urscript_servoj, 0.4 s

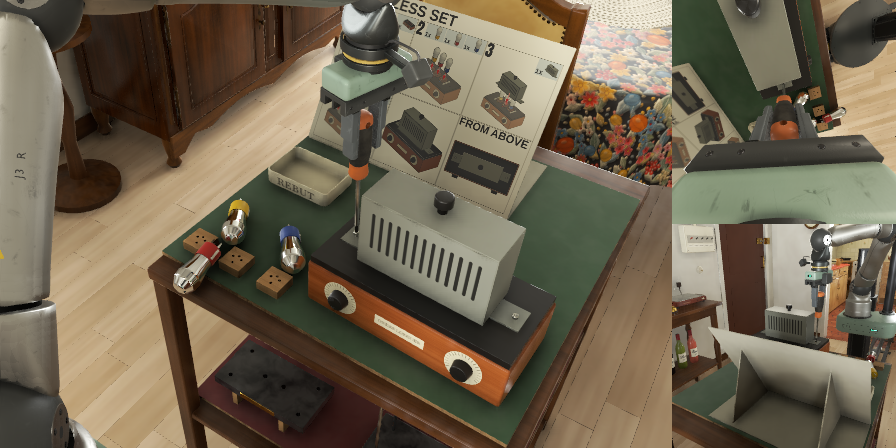R joints 142 -40 111 87 38 79 -107, 576 -45 265, 0 0 -100, -96 27 0, 31. Torso joints 495. Camera -85 -407 794, 64 38 -67, 54 -84 3
servoj([2.4712, -0.7027, 1.9414, 1.5104, 0.6562, 1.3834, -1.8666])
rq_move(182)
set_torso([0.495])

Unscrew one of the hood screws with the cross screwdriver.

servoj([2.5374, -0.6194, 2.0973, 1.5180, 0.5456, 1.3193, -2.5195])
rq_move(205)
